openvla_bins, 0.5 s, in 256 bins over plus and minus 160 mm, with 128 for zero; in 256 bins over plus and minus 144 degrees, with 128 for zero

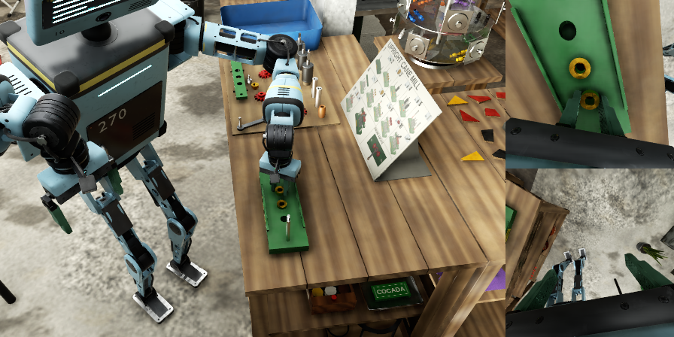R -310 74 822, 4 70 71, -63 57 -53, 110. L 83 62 1292, 4 70 71, -90 -28 33, 29. Base. Camera 1012, -4 -71 -71

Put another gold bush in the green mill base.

128 128 128 128 128 128 255 128 132 132 128 128 128 1 128 128 128
